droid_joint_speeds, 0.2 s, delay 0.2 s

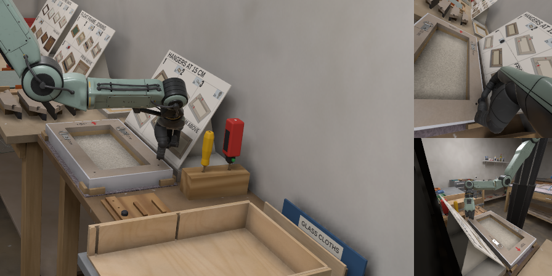R joints 33 26 66 33 -84 -76, 612 -209 65, -5 -3 -100, 74 67 -6, 4, tips 22 37 128, 24 68 131, 8 52 82, -14 50 73. Torso joints 830. Camera -582 -1372 783, 72 60 -36, 67 -73 12

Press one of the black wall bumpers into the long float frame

[0.00, -0.01, -0.09, 0.01, 0.08, -0.06, 0.98, 0.000, 0.000, 0.000, 0.000, 0.000, 0.000, 0.000, 0.000, 0.000, 0.000, 0.000, 0.000, 0.000]
